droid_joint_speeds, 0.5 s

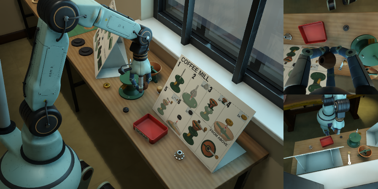R joints 11 6 110 -6 58 -53, 375 -106 160, -11 -10 -99, 70 70 -15, 1, tips 0 -12 144, 7 3 142, -6 3 142. Torso joints 155. Camera -315 -752 988, 54 50 -67, 68 -74 -1

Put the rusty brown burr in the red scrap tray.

[0.45, 0.16, 0.29, 0.03, -0.48, -0.43, 1.00, 0.000, 0.002, -0.001, -0.004, -0.003, -0.001, 0.004, -0.002, -0.002, 0.000]
